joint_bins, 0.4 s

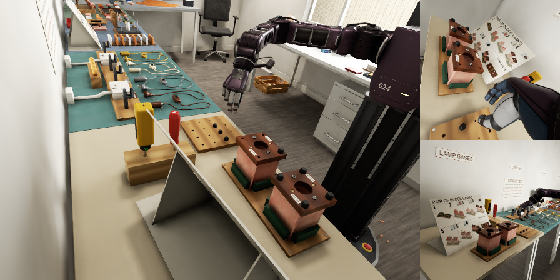R joints 81 68 -83 97 88 -52 -1, 532 -276 156, 0 1 -100, 86 50 1, 28, tips 13 19 105, 20 60 105, 6 60 105, -8 34 56, -18 32 50. Torso joints 626. Base. Camera 1048 235 519, -53 -63 -57, -81 58 10

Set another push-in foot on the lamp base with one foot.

97 143 132 92 167 149 56 89 128 128 128 128 128 128 128 128 128 128 128 128 128 128 128 128 128 128 128
